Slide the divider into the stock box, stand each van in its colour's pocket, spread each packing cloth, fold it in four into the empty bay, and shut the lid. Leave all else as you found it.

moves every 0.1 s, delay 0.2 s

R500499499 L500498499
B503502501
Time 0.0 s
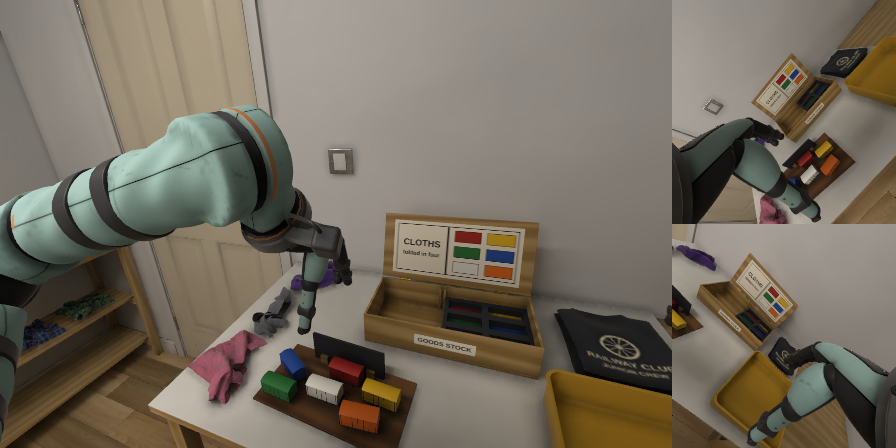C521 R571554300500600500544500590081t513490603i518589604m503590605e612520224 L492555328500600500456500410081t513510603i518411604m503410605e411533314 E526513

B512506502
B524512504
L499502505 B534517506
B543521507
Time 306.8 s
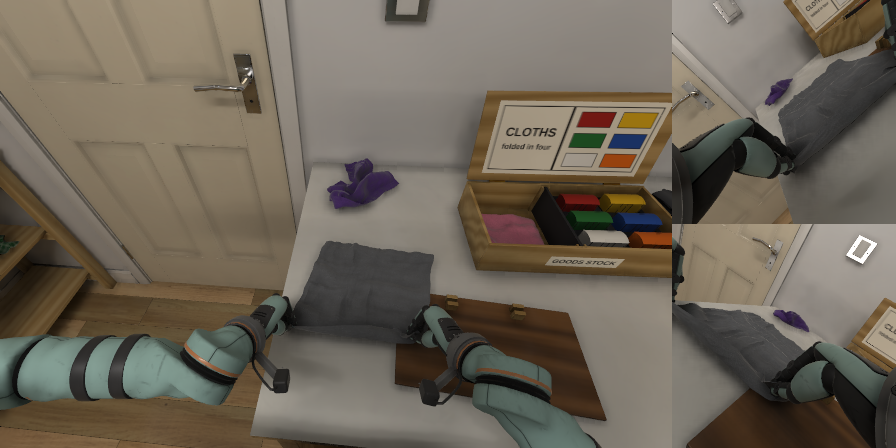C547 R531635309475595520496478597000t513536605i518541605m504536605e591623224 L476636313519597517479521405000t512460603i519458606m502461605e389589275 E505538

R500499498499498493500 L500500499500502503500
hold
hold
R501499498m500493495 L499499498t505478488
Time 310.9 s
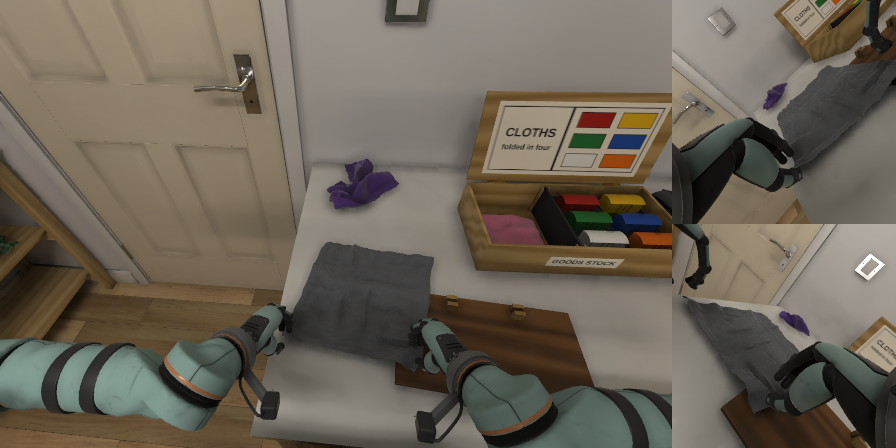C547 R530628299484597518491480598016t513525604i518554605m503553605e614591258 L475630305516597516475520405016t513475605i518446605m504446605e387588274 E505538

R504497514497505498500 L506497517498500503500e509493516
R505496518495506497500 L509496523497500503500e513490521
R506496521494507497500 L510495526496500504500
R507496522495508496500 L510495526496500504500
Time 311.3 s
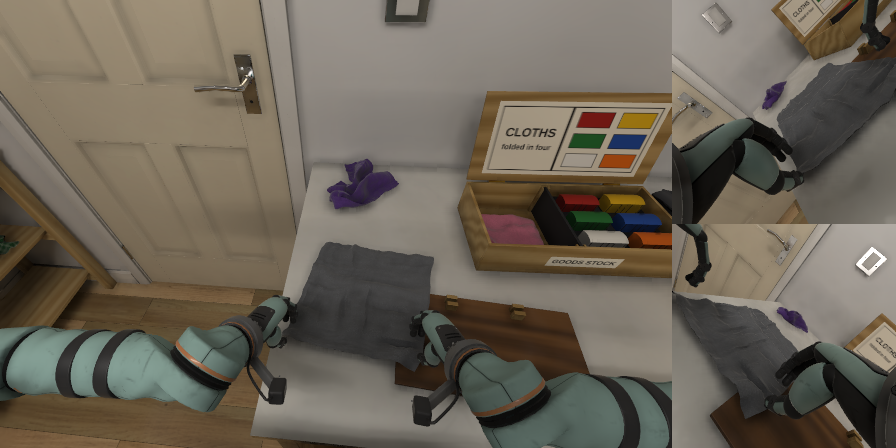C547 R531628302487598516495483598026t512520604i518559605m503559605e612591261 L476629310513598514474517405027t513480605i518441605m504441605e390587278 E505538

R507495523495508496500 L511495526496501504500
R507495523495508496500 L511495527496501504500
R506497522495508496500 L510496527496500504500
R506499521495507497500e490494515 L510498526496500504500
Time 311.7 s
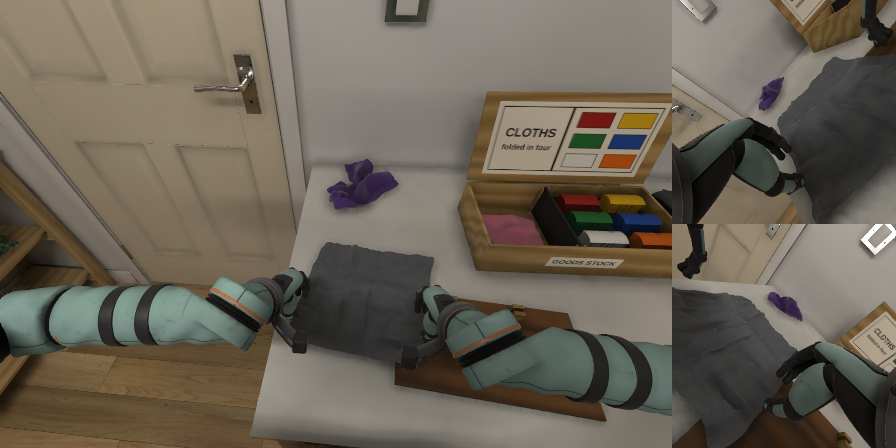C547 R534627312494599508506492600030t512518604i518561605m503560605e609589267 L481628321507600507473509404030t513482605i518439605m504439605e397583287 E505538

R505504518496506498500e493496511 L508502523497500503500
R504509514498504498500 L506507518498500502500
R502511508 L504510511
R501509504 L501511505
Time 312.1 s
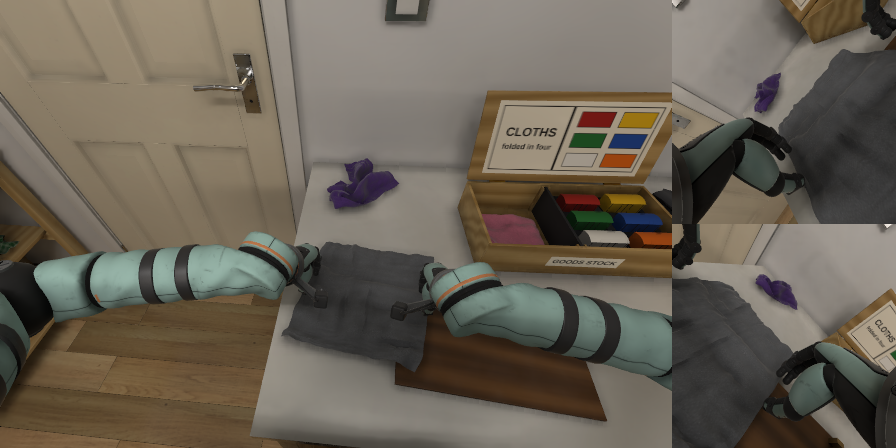C547 R537627321499600501517499599030t512518604i518561605m503560605e605586273 L484628333501600501472501404030t513482605i518439605m504439605e404580294 E505538

R500506501 L500509502
R500504500 L500505501
R500501500500500500500
hold
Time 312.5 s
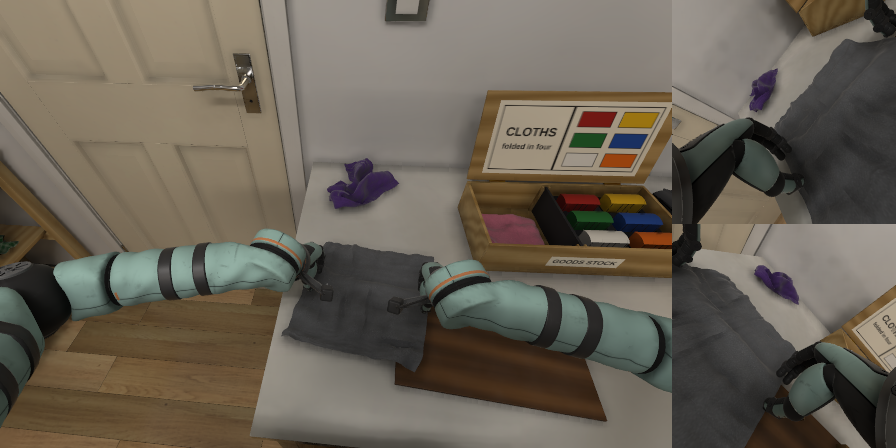C547 R538632324500600500518500598030t512518604i518561605m503560605e603588273 L486633337500600500472500404030t513482605i518439605m504439605e407583294 E505538

hold
R500501498 L500501499
R500504498 L500504499
R500506499 L500506498500499500500
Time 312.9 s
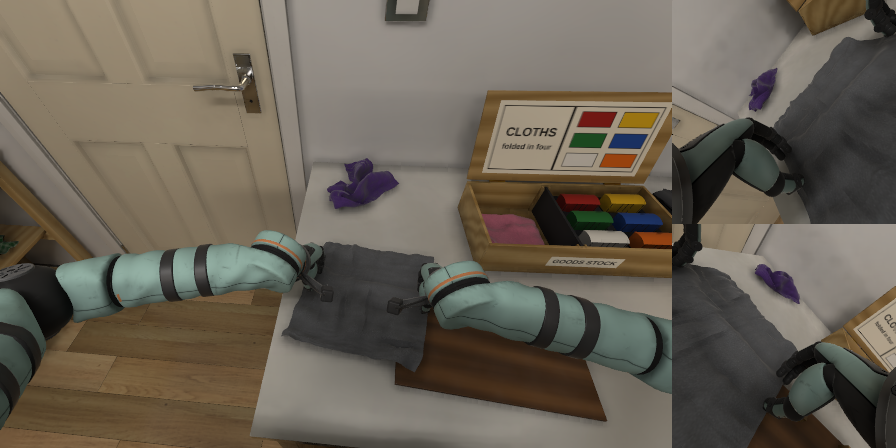C547 R538633325500600500518500598030t512518604i518561605m503560605e603588272 L486634337500600500472500404030t513482605i518439605m504439605e407583294 E505538

R500506500 L500506498
R500505499500501500500 L499506499
R500504499 L499505499
R499503499 L500502499e502498502
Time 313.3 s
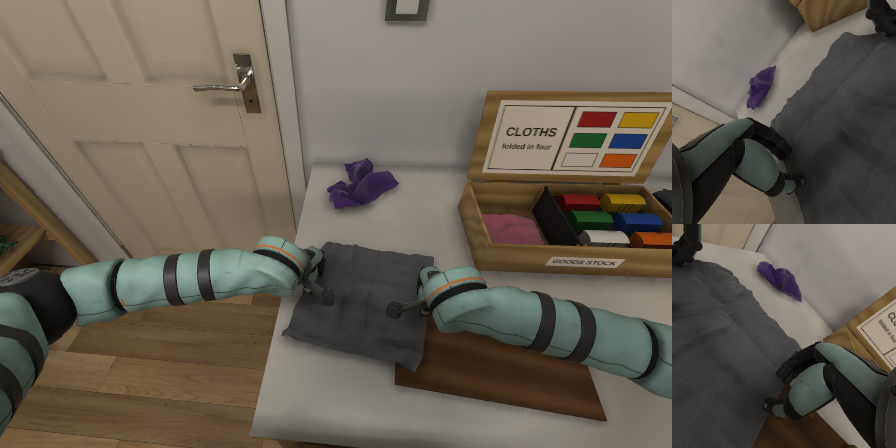C547 R538636325500600500518500598030t512518604i518561605m503560605e603590272 L486637337500600500473500404030t513482605i518439605m504439605e408585293 E505538

R499501499 L500500499
hold
hold
L500499499
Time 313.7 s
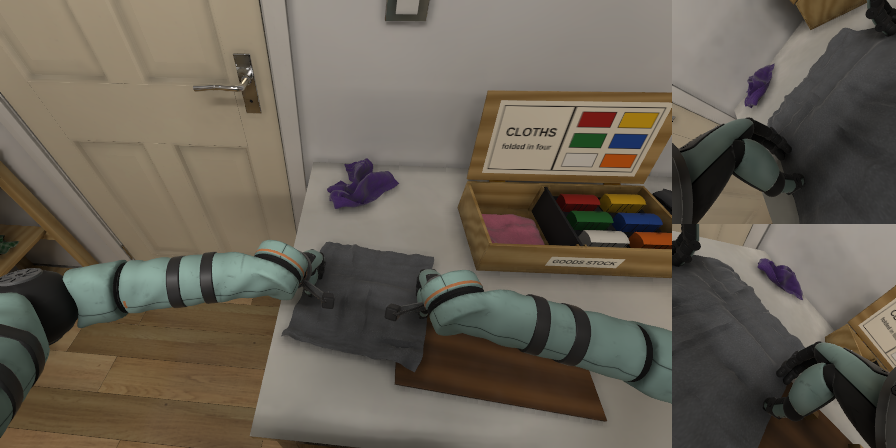C547 R538637325500600500519500598030t512518604i518561605m503560605e602591271 L486639337500600500473500404030t513482605i518439605m504439605e408585293 E505538

Rm500501500
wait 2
R500500499t500505500i500496500m500496500 Lt500494500i500504500m500505500
R500501499 L500500499
R500502499i500495500m500496500 Li500505500m500505500
R500502499t500505500i500495500m500495500 L500501500t500495500i500505500m500505500
Ri500495500 Lt500496500i500505500m500505500
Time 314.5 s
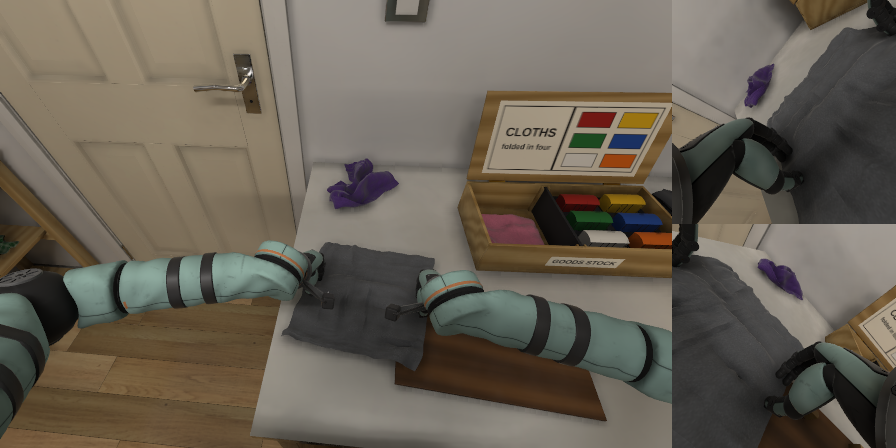C547 R538638325500600500519500598024t512521604i518558605m503557605e603591272 L486639337500600500473500404023t513478605i518442605m504443605e408585294 E505538

Rt501504500i500495500m500495500 Lt500495500i500505500m500505500
Rt501505500i500495500m500495500 Lt500495500i500505500m500505500
Rt501505500i500495500m500495500 Lt500494500i500505500m500505500
Rt500505500i500495500m500495500 Lt500494500i500505500m500505500
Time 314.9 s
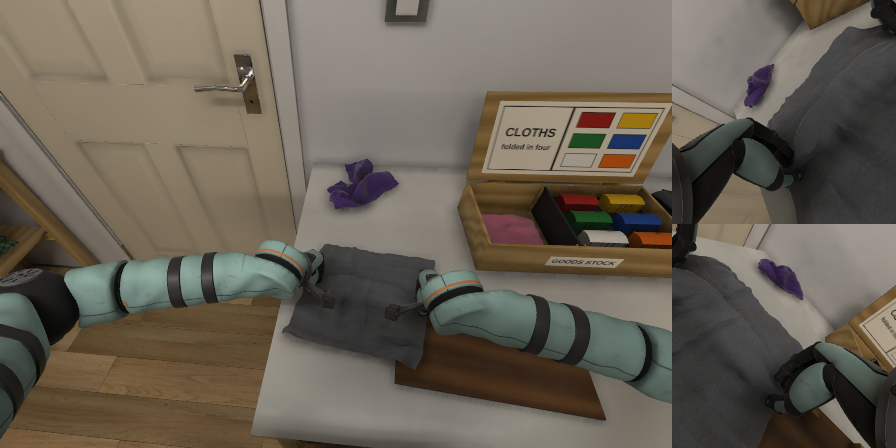C547 R538638325500600500519500598017t512523605i518552605m503552605e603591272 L486639337500600500473500404014t513475605i518448605m504449605e408585294 E505538

R501501500t500506500i500495500m500495500 Lt500494500i500505500m500505500
Rt500506500i500495500m500495500 Lt500493500i500505500m500505500
Rt500507500i500494500m500495500 Lt500493500i500506500m500505500
R500502500t500507499i500494499m500495500 Lt500492499i500506499m500506500
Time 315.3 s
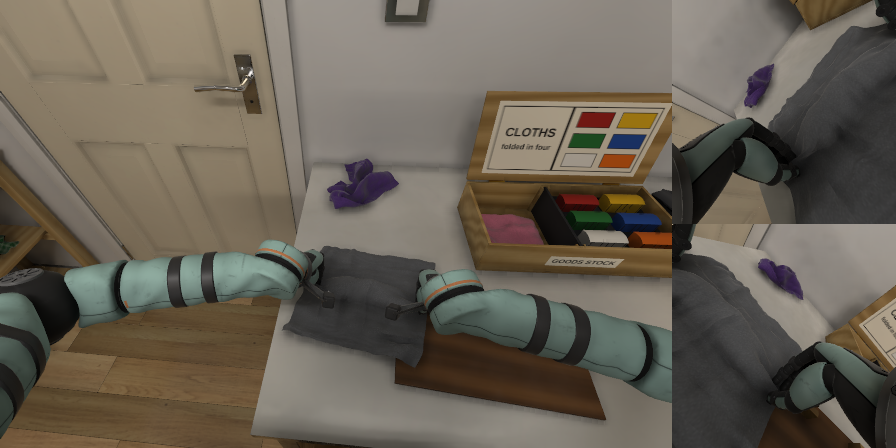C547 R538637325500600500519500598007t512527605i518547606m503546605e603591272 L486639337500600500473500404003t512470605i518454606m504455606e408585294 E505538

Rt501507499i500494498m500495500 L499501500t500496498i500507498m500506499
Ri500496499 Lt501489497i499506498m500503498
R501501500t502513496i499493497m501497498 Lt502478492i498512495m500506496
Rt503523490i498486494m501494496 Lt503468487i497517492m501509495
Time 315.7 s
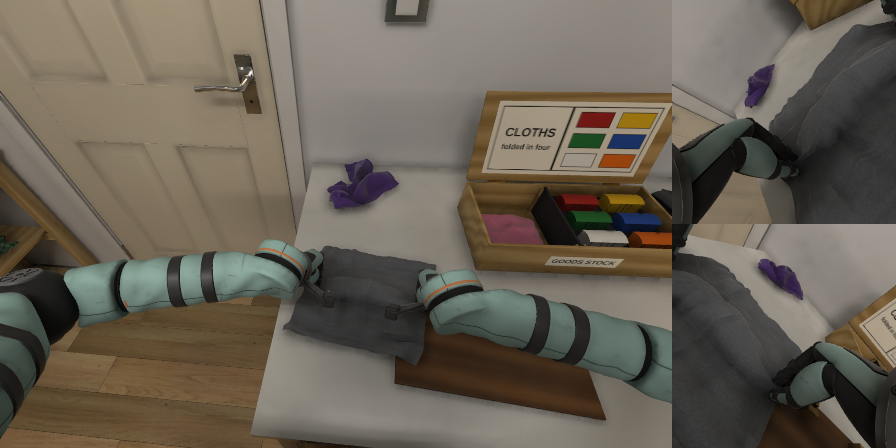C547 R538637325500600500519500598000t512531605i518542605m503541606e602591272 L486639337500600500473500404000t512469606i519457606m503458606e408585294 E505538

Rt504530485i497481490m501491494 Lt504466484i497519490m501510494
hold
hold
Ri498482491
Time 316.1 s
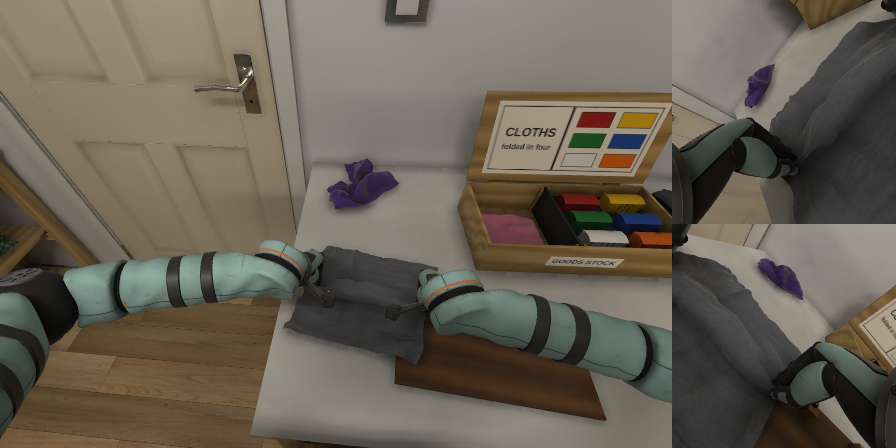C547 R538638325500600500519500598000t512533605i517541605m503541605e603591272 L486639337500600500473500404000t512467606i518458605m505457606e408585294 E505538

hold
R500501499
hold
hold
Rm501491495
L500502499
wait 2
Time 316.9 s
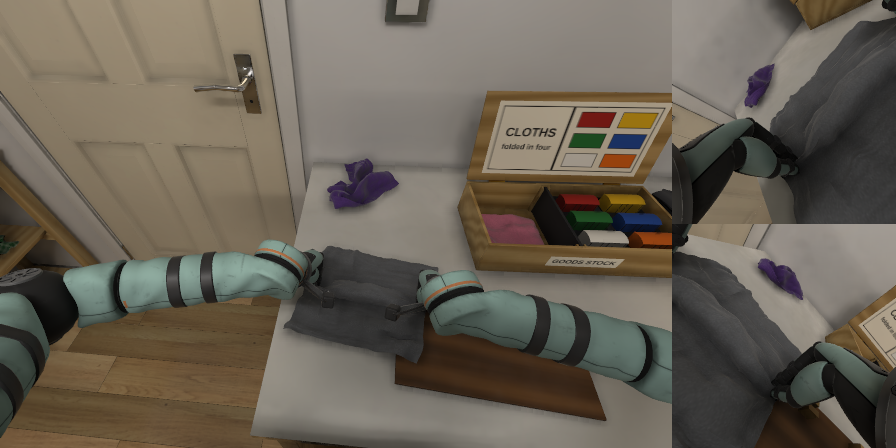C547 R538638325500600500519500598000t511534604i518541605m503541605e603591272 L486639337500600500473500404000t512467606i518458605m505458606e408585294 E505538

R500502500
hold
R500501500 L500501500
R500498500 L500498500
R500494500 L500494499
R500488499 L500486498
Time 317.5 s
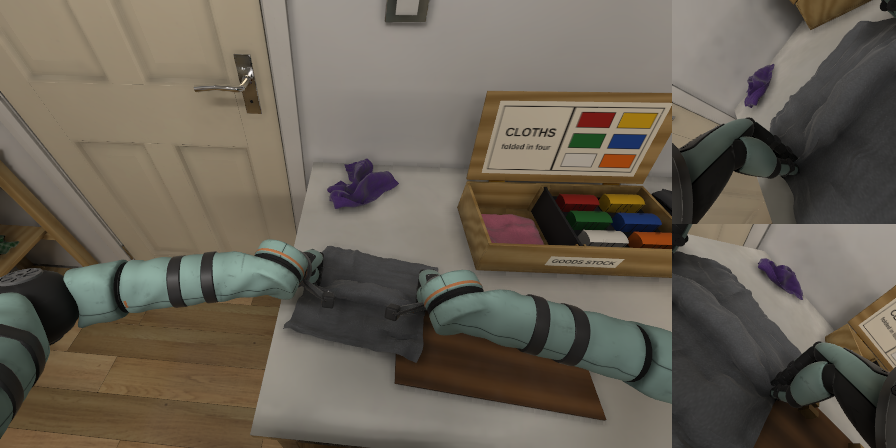C547 R538637325500600500519500598000t512534604i518541605m505542605e602591272 L486639337500600500473500404000t512467606i518458605m505457606e408585294 E505538

R499482498 L500480497
R498479498500499500500 L498478496500499500500
R497479498500498500500 L497477494500498501500
R497479498500497500500 L496478493500497501500
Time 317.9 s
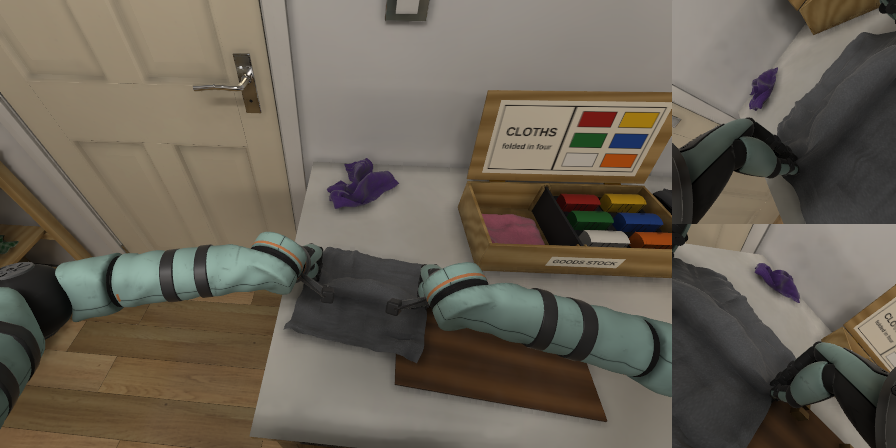C547 R538632324500600500519500598000t512534604i518541605m505542605e603589272 L485633336500600500473500404000t513467606i518457606m505457606e407583294 E505538

R496479497500497500500 L495479492500497500500
R496479497500497500500 L495479491500497500500
R495479497500497500500 L494479491500497500500
R495479497500497500500 L495479491500497500500
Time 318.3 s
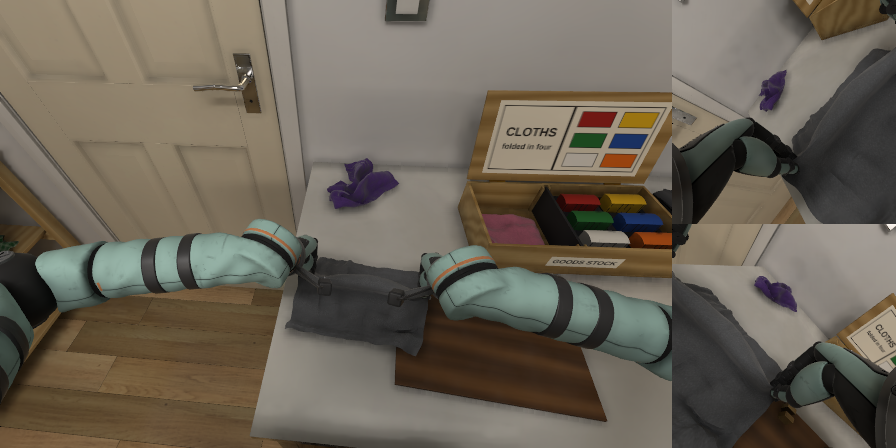C547 R536622323500600500514500599000t512534604i518541605m505542605e603584275 L483623333500600500478500402000t513467606i518456606m505457606e404577295 E505538

R496480497500497500500 L494478492500497500500
R496480497500496500500 L494479492500497501500
R496480497500496500500 L495480491500497501500
R496481497500497500500 L496481492499497500500
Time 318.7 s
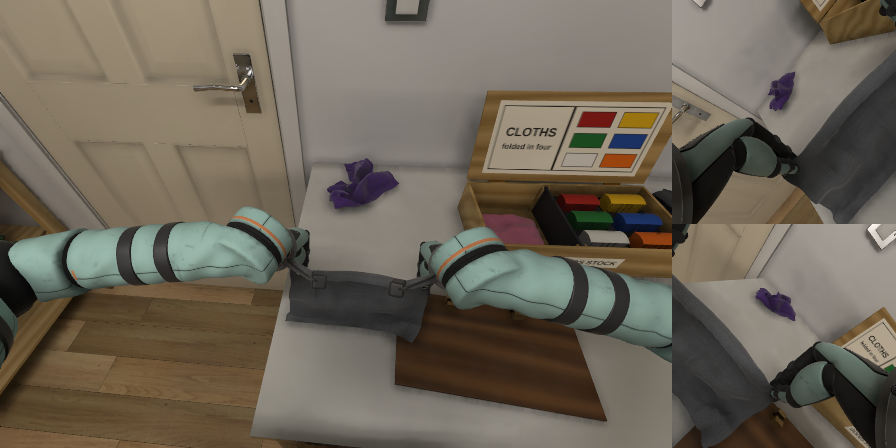C547 R534615323500600500510500600000t512534604i518541605m505542605e603581277 L481615330500600500482500402000t513467606i518456606m505457606e403573296 E505538

R496483497500498500500 L496483493499498500500
R497487498 L496487495500498500500
R498492499500499500500 L498492497
R499496499 L500496498
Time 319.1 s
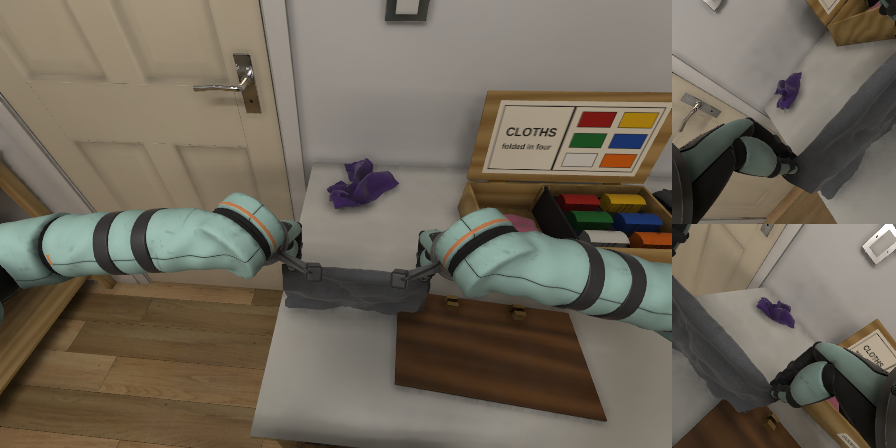C547 R533607322500600500505500600000t512534604i518541605m505542605e603576280 L479607327500600500486500401000t513467606i518456606m505457606e401568296 E505538

hold
hold
hold
hold
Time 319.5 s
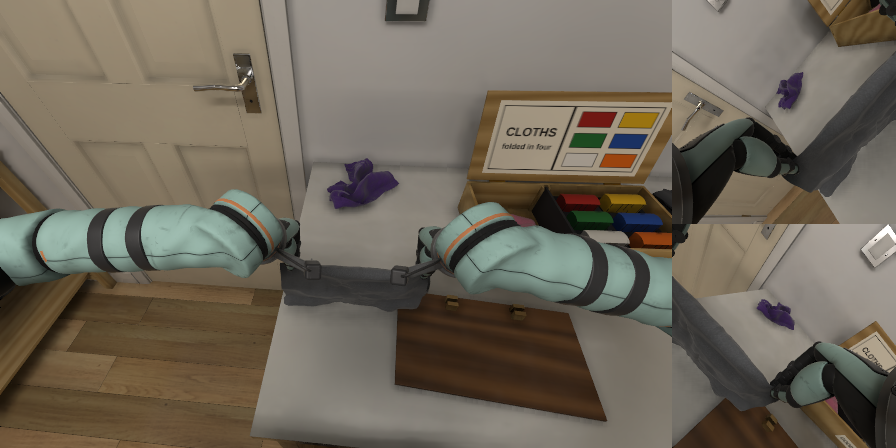C547 R532606322500600500505500600000t512534604i518541605m505542605e603575280 L479606326500600500487500401000t513467606i518456606m505457606e401566296 E505538

hold
hold
hold
hold
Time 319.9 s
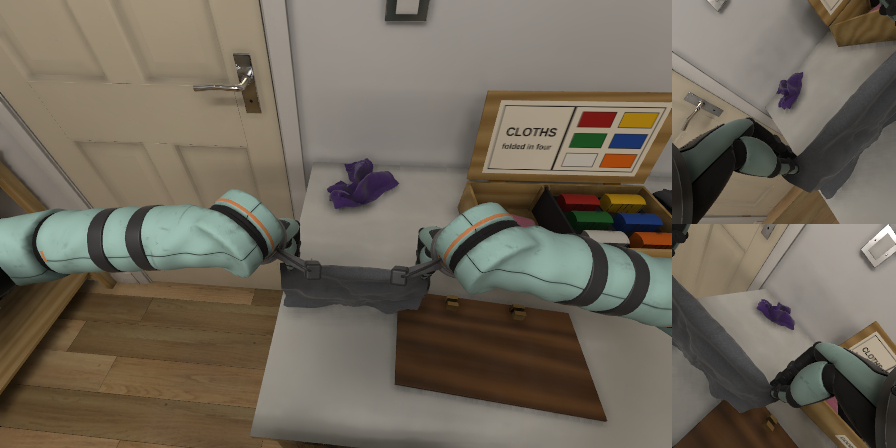C547 R532606322500600500505500600000t512534604i518541605m505542605e603575280 L479606327500600500487500401000t513467606i518456606m505457606e401566297 E505538

hold
hold
hold
hold
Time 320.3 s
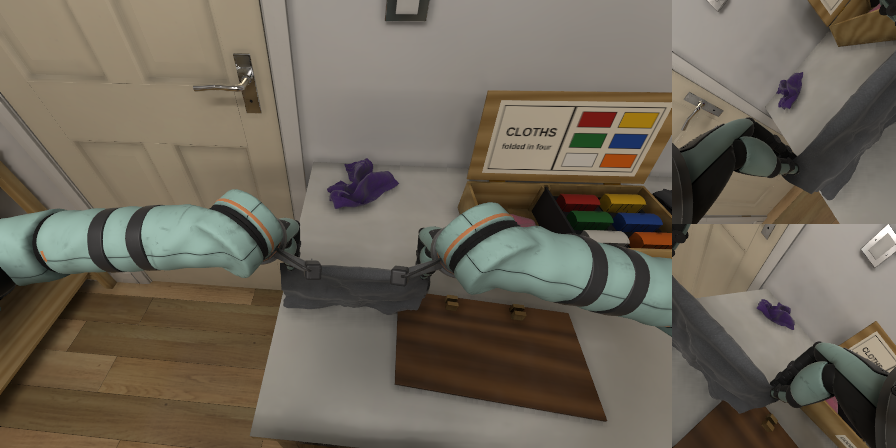C547 R532606322500600500505500600000t512534604i518541605m505542605e603575280 L479606327500600500487500401000t513467606i518456606m505457606e401566297 E505538

hold
R500501502 L500501502
R500504505 L500504505
R501507509 L500507509
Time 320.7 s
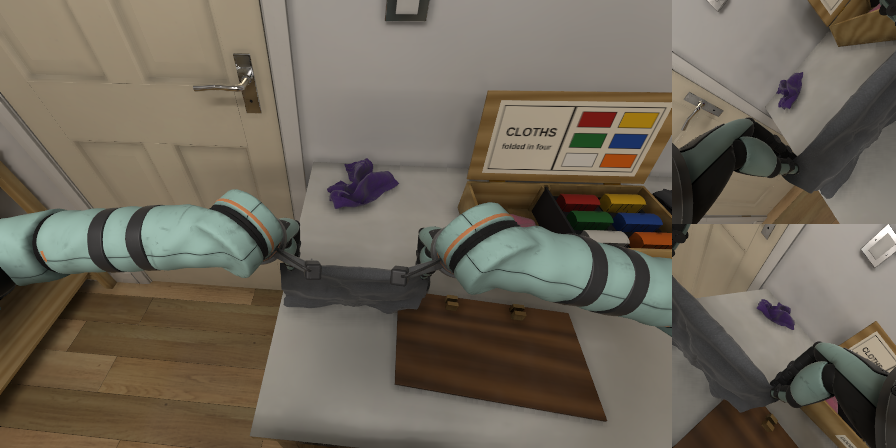C547 R532607323500600500505500600000t512534604i518541605m505542605e603575280 L479607327500600500487500401000t513467606i518456606m505457606e401567297 E505538

R501510512 L501510512
R501512514499499500500 L501512514499499500500
R501512515497499500500 L501512516497499500500
R501512516497500500500 L502511516497500501500
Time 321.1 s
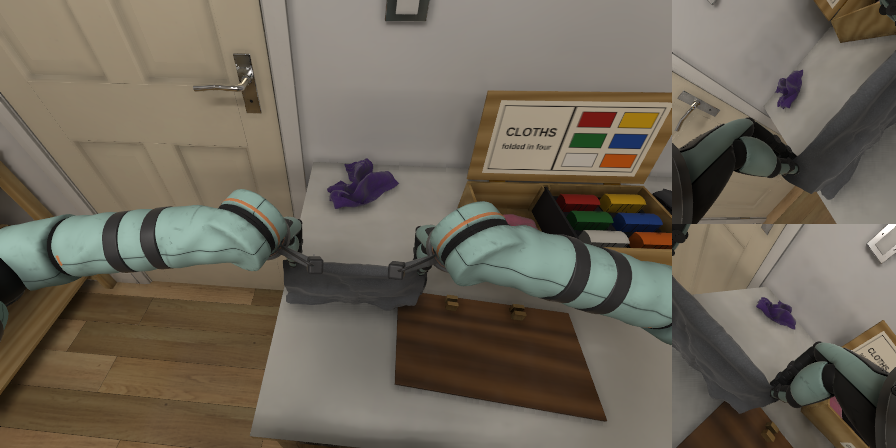C547 R533611328500600499504501600000t512534604i518541605m505542605e602579280 L479611333500600499487499401000t513467606i518456606m505457606e402570296 E505538

R502512516496500501500 L502511516496500501500
R502512516496500501500 L501512516496500500500
R501511516496500500500 L501512516496500500500
R501511516495500500500 L501512516495500501500
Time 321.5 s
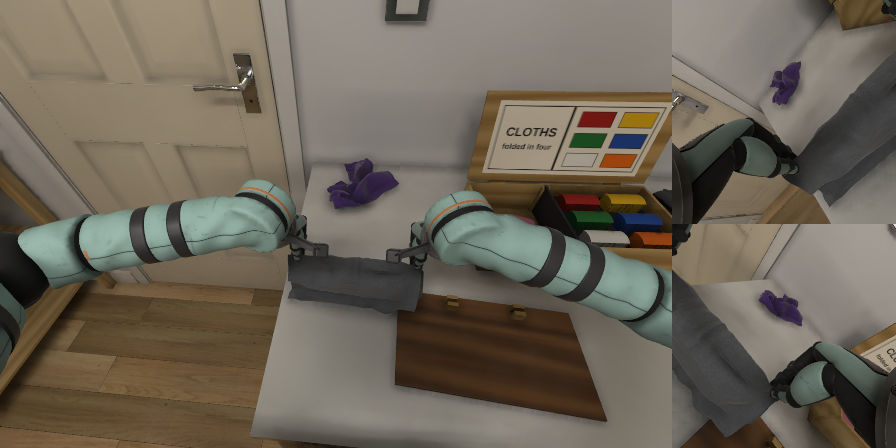C547 R533618335499600492504508600000t512534604i518541605m505542605e599581281 L480617340499600492487492401000t513467606i518456606m505457606e406573297 E505538

R501512517494500501500 L502512516494500501500
R502512517495500501500 L502511516495500500500
R502511516495500500500 L502511516495500500500
R501511516494500500500 L501511516494500501500
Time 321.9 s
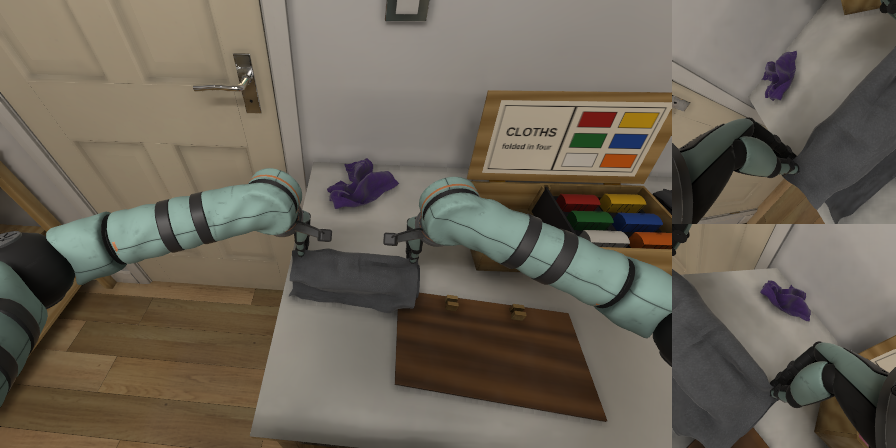C547 R534624343499599483504517598000t512534604i518541605m505542605e594582283 L480624348498599483488483402000t513466606i518456606m505457606e411574299 E505538

R501511516494500500500 L501512517494500501500
R501512516494500500500 L502512517494500501500
R502512516494500501500 L502511516494500501500
R502510515494500501500 L501510515495500501500
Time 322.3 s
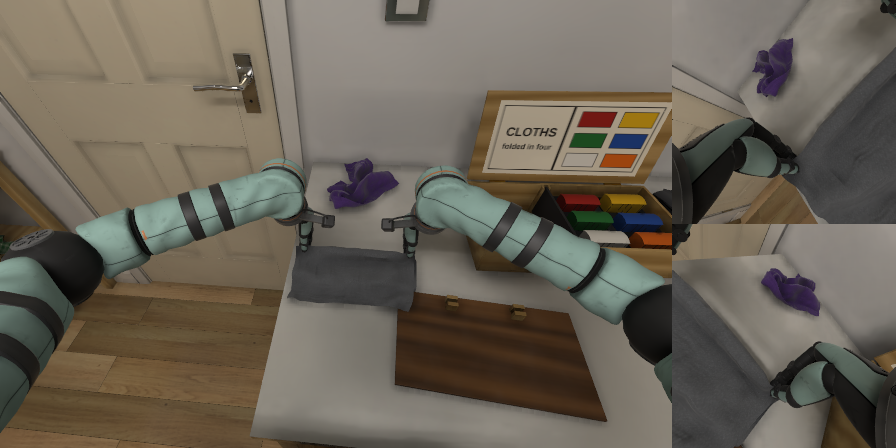C547 R534629350499597474504526597000t512534604i518541605m505542605e589582286 L481629354496597474488474404000t513466606i518456606m505457606e416576301 E505538

R501509514495500500500 L501510513495500500500
R500507511496500500500 L501508511496500500500
R500505508497500500500t504527487 L501505508497499501500
R501503505 L501502505498499501500
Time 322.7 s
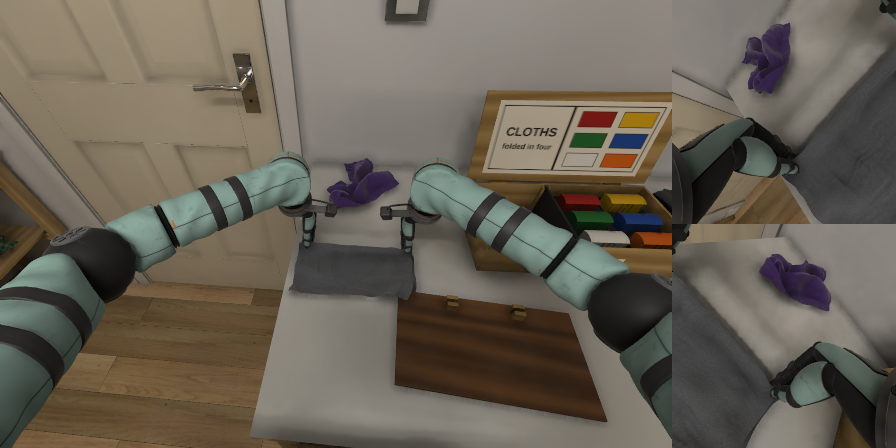C547 R535634356498594465504535594000t512534604i518541605m505542605e581582289 L481634361496594465488465407000t513467606i518456606m505457606e425577303 E505538

R501501502500500500500 L500501502499500500500
R500499500
hold
L500498499
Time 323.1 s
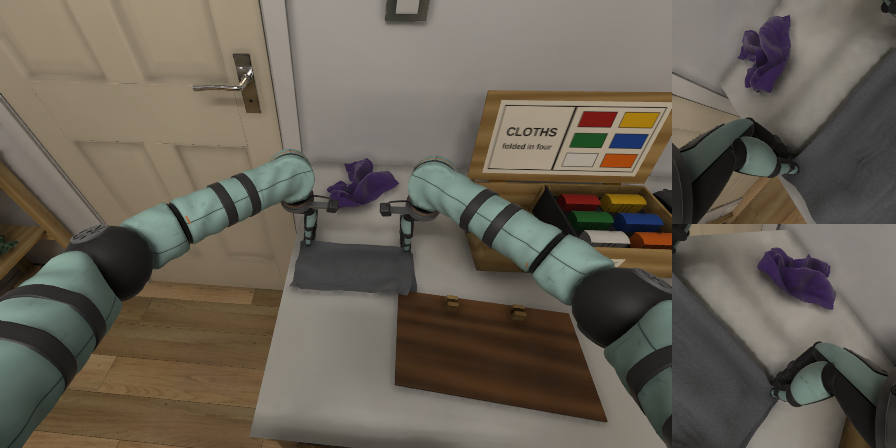C547 R535636359498593463504537593000t512535604i518541605m505542606e577581291 L481636363495593463489462408000t513467606i518456606m505457606e430577304 E505538

hold
Rt504526487 Lt503468485i497519491
R500499499t503518492i499489495m499495497 L500499499t502478490i498512494m499505496
R500499500t501501498i500507501m499506499 L500499500t501497497i499498499m499495499
R500499501t500489500i499513500m498513500 L500499501t500510499i500488500m499488500
R501499501t500486501i496518501m499513500 L500499501t501512499i501487500m500487500
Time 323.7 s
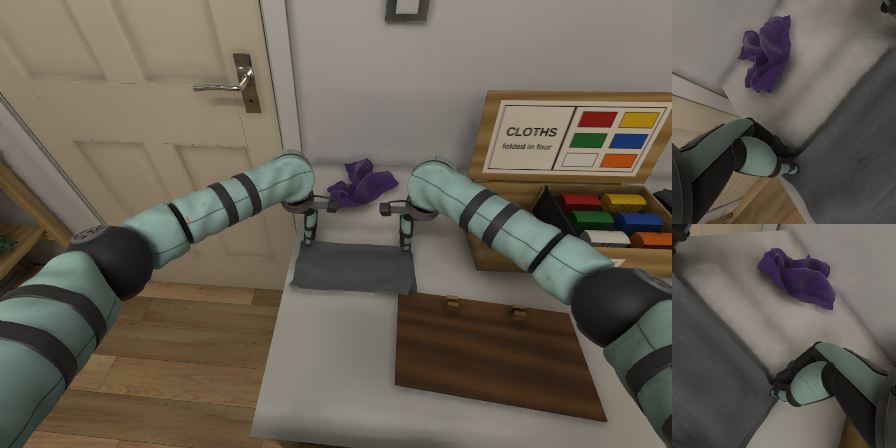C547 R535636359498593463504537593000t512535604i519542605m505543606e577581291 L482636363495593463489463408000t513467606i518456606m504457606e430577304 E505538

R501499501t500486501i498513499m499510500 L500499501t500513500i501488500m500490500
R500499501t500494501i499505500m500504500 L500499501t500507500i500495500m500496500
R500499500t500498500 Lt500502500i500499500
R500499500i500499500 L500499500
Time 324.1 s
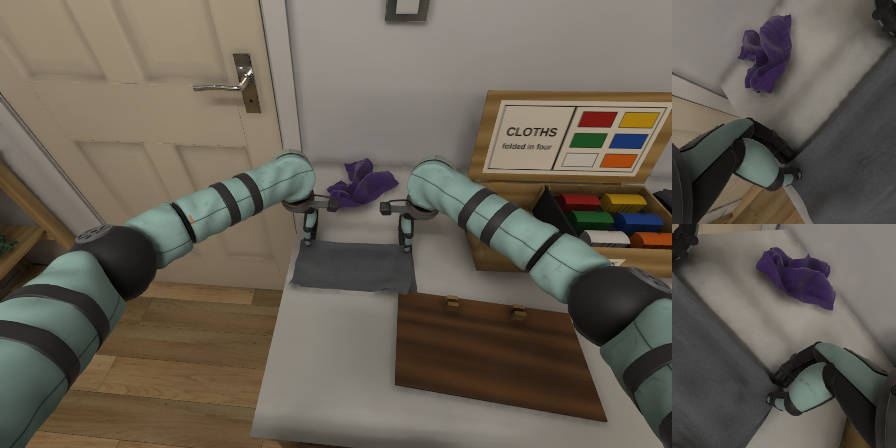C547 R535636360498593463504537593020t512523605i518557606m504556605e575581291 L482636364495593463489462408020t513476605i518444606m504444606e431577304 E505538

hold
hold
hold
hold
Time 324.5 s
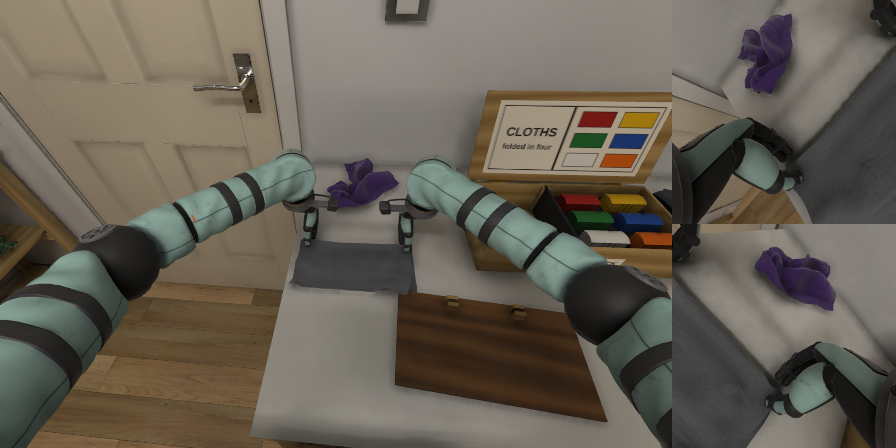C547 R535637360498593463504537593022t513522605i518557605m504557605e575581291 L482637365495593463489462408023t513478605i518443606m504443606e432577304 E505538

hold
R500493500 L500495499
R500487502 L500492500
R500480503500498500500 L500489501
R498475502501495500500 L500486502
R495478498503491501500 L500485502
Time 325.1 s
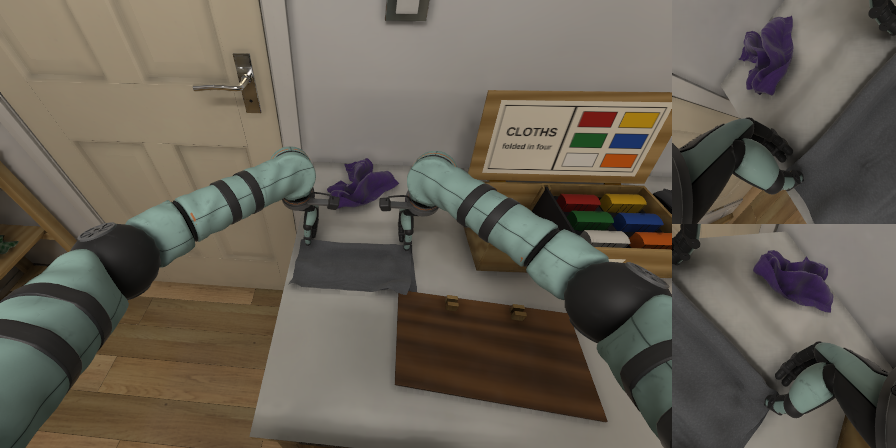C547 R535633361498593463504537593023t513522605i518557605m504557605e575578292 L482635366495593463489463408023t513478605i518443606m504443606e432576304 E505538

R493484494505487502500 L499484501
R491489491506486502500 L497484499502500500500
R491492490506486502500 L494485497503500500500
R491494490505485502500 L492487493503500500500
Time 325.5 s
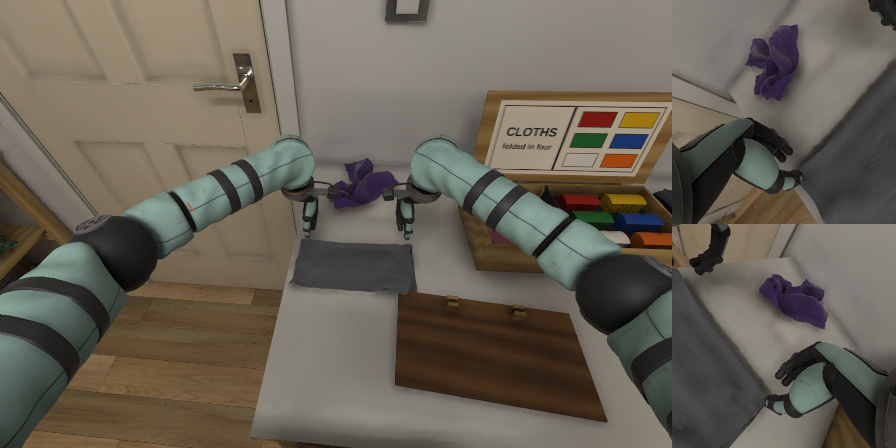C547 R533626361502594467491533594023t513522605i518557605m504557605e577577292 L482630367495593463489462408023t513478605i518443606m504443606e432574305 E505538

R491494490505485502500 L490489491504500499500
R491495490505485503500 L489491490504500499500e480496496
R491494491505485503500 L489492489504499499500
R491495491504486502500 L489492489504499500500
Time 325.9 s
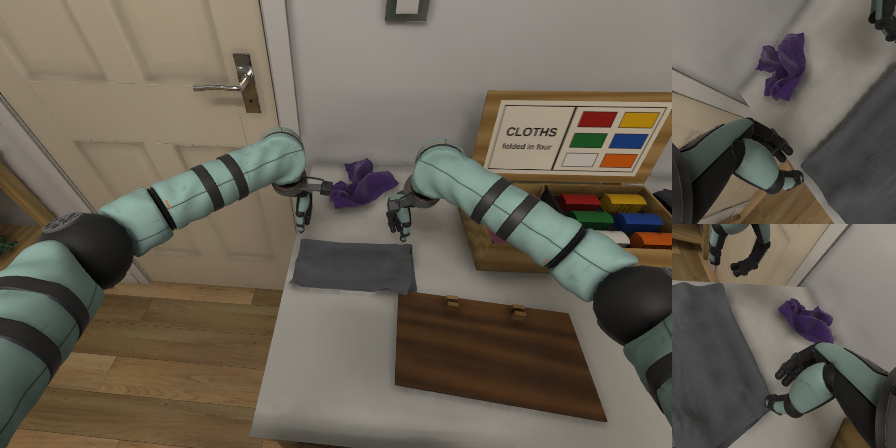C547 R529623357506597478466523591023t513522605i518557605m504557605e583580289 L478624364496595469488469406023t513478605i518443606m504443606e421572304 E505538

R491496491504486502500 L489493490504500500500
R491496492504485502500 L489493490504500499500
R490497492504485503500 L489492489504500499500
R491497492504485503500 L490492489504500500500
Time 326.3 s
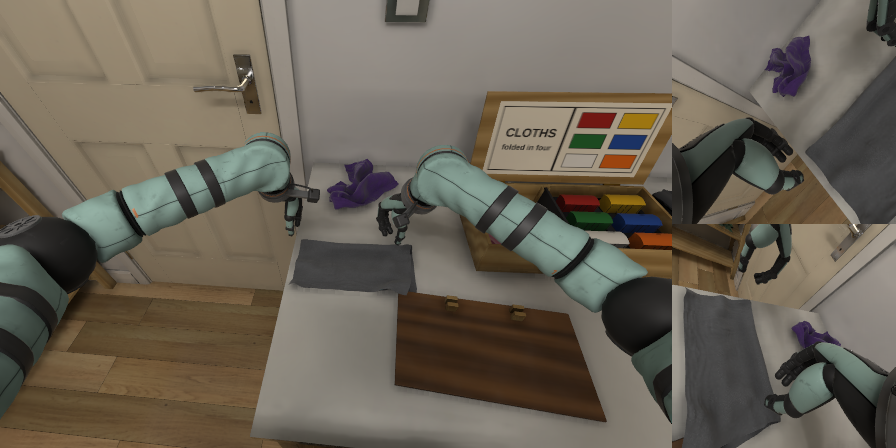C547 R525622354507599486445515582023t513522605i518557605m504557605e585582287 L473622361497597475489475404023t513478605i518443606m504443606e412571301 E505538

R491497492503484502500 L490493490504500500500
R491499493502484502500 L490492490504500499500
R490499494502485502500 L489492489504500499500
R490499495502485502500 L489493489504499500500
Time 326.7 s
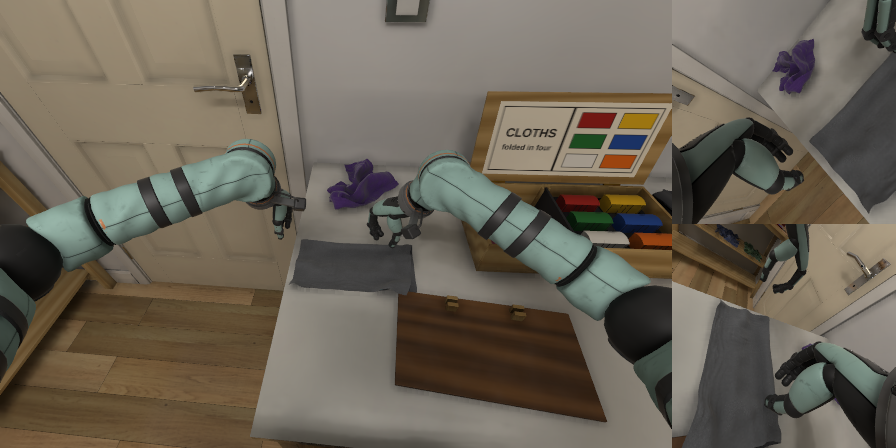C547 R521622352506600492429510569023t513522605i518557605m504557605e585584286 L469619357497598481489481402023t513478605i518443606m504443606e406570298 E505538

R490500495502485502500 L490492490504499500500
R490501495501485502500 L490492490504500500500
R490501495501484502500 L490493489504500499500
R490500495501484502500 L490493489504500499500
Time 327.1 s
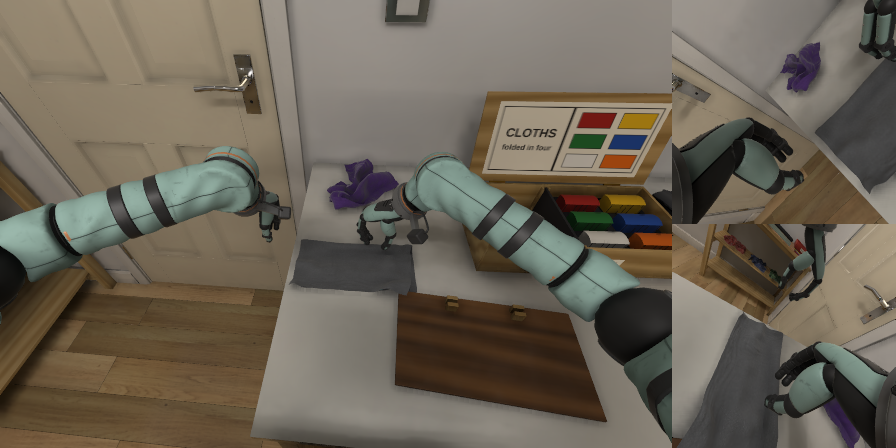C547 R516622350504600497413505548023t513522605i518557605m504557605e582585287 L464616352498599489489489401023t513478605i518443606m504443606e398569293 E505538

R490501495501485502500 L490492490504500500500
R492501496501486502500 L490492490504500500500
R492501496501487502500 L491494490503500500500
R494500496501489501500 L493494492503499500500
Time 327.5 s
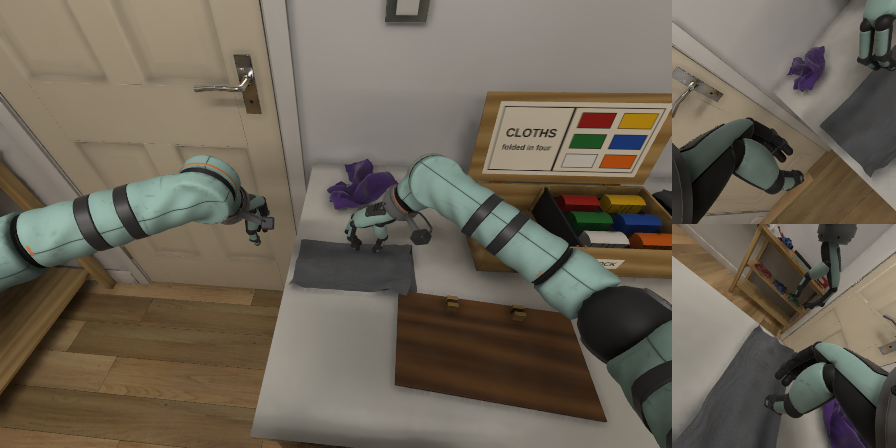C547 R511624348502600499403502526023t513522605i518557605m504557605e578586288 L459613348499600496489496401023t513478605i518443606m504443606e391567289 E505538

R495500497500492501500 L495495494
R497499498500494500500 L497497496501500500500
L499497498
R500499498500499500500
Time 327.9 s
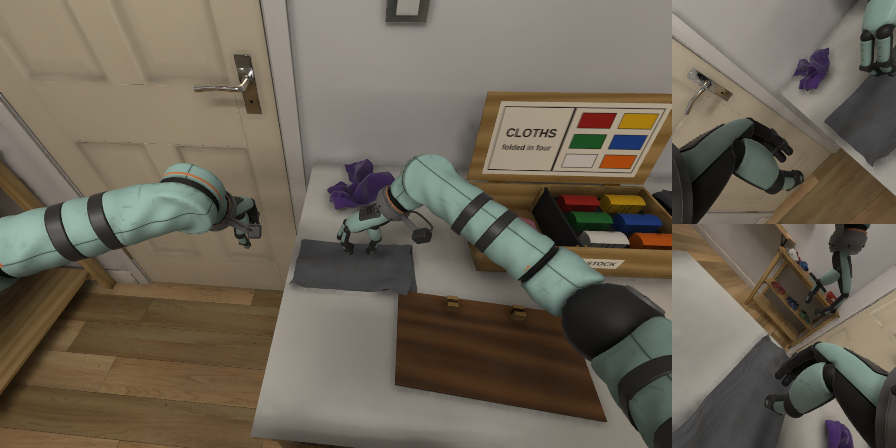C547 R509624347500600499401500512023t513522605i518557605m504557605e575586289 L456612346499600499490499400023t513478605i518443606m504443606e388566286 E505538

R500499498
hold
hold
hold
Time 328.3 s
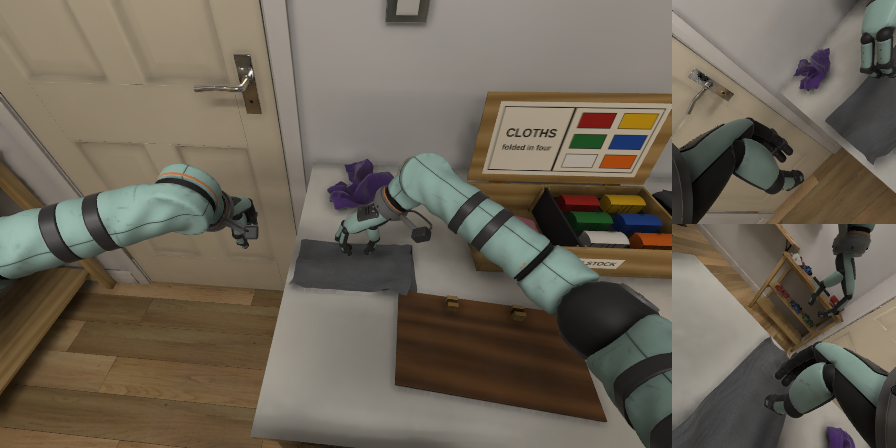C547 R508624347500600499400500509023t513522605i518557605m504557605e574586289 L456612346500600499490499401023t513478605i518443606m504443606e388566286 E505538

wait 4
R500504500t500495500i500505500m500505500 L501499499
R500509501t500489500i500511500m500511500
R500512502501500500500
R499513502i500507500 L501498498
R499513501
